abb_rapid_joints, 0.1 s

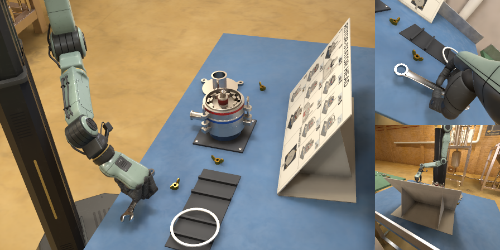R joints 95 -3 84 34 -62 -64, 155 -413 30, 1 1 -100, 74 -67 0, 3, tips 22 39 129, 24 69 131, 8 54 76, -14 52 67. Torso joints 840. Base. Camera 56 -1491 1110, 19 76 -62, 95 -31 -9
MoveAbsJ [95.3,-2.9,84.4,33.8,-62.2,-63.9], vmax, fine, tool0;
g_MoveTo 3.2;
Set_thumb [22.4,39.2,129.0];
Set_index [24.2,69.4,130.8];
Set_middle [8.1,53.6,76.2];
Set_ring [-13.7,51.7,67.0];
Set_torso [840.0];
Set_base [0.0,0.0,0.0];

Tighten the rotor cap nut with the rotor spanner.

MoveAbsJ [95.2,-2.4,80.5,34.7,-58.8,-66.3], vmax, fine, tool0;
g_MoveTo 0.0;
Set_thumb [23.6,44.3,126.0];
Set_index [24.6,64.8,128.5];
Set_middle [8.1,53.6,76.7];
Set_base [0.1,0.0,0.0];
